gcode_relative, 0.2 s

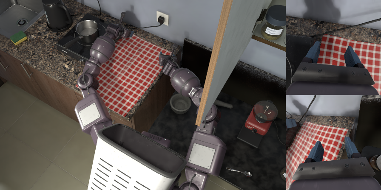R 903 259 1015, 71 51 -48, 48 -85 -20, 62. L 953 585 1010, 71 6 -70, 0 -100 -9, 71. Camera -91 -282 2383, 43 32 -85, 54 -84 -5

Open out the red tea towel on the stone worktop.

T1 G91 G1 X-13.1 Y1.3 Z2.7 A1.8 B5.5 C-5.1 S69.9
T2 G91 G1 X-12.3 Y1.1 Z5.7 A2.0 B2.4 C-5.1 S70.5
